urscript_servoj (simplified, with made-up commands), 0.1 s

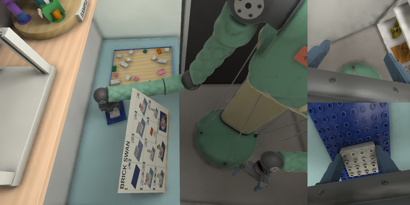R joints 2 12 40 92 8 -100 86, 501 -693 29, 0 0 -100, -81 58 -1, 62. L joints -17 36 -46 121 -16 -66 61, 362 144 -11, 50 0 -86, 0 -100 0, 110. Torso joints 915. Base. Camera 595 -147 1049, -26 -33 -91, -62 77 -11
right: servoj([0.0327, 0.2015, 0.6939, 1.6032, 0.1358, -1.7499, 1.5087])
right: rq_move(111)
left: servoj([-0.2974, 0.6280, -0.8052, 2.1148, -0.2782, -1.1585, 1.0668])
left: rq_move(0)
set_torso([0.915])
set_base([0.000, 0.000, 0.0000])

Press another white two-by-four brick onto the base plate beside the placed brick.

right: servoj([0.0329, 0.2015, 0.6939, 1.5950, 0.1352, -1.7430, 1.5074])
right: rq_move(76)
set_base([0.000, 0.000, 0.0001])
